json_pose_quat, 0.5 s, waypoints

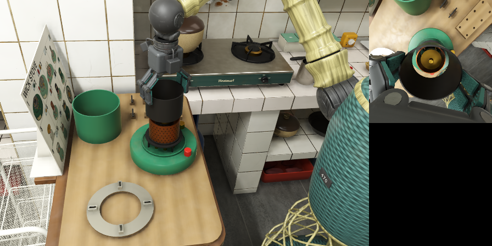R 647 -220 241, 0 0 -100, -91 -41 0, 107. Camera 756 587 800, -16 -76 -63, -98 16 6
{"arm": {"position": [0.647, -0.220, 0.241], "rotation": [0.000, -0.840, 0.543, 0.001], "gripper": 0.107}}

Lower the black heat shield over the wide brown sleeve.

{"arm": {"position": [0.644, -0.220, 0.207], "gripper": 0.097}}
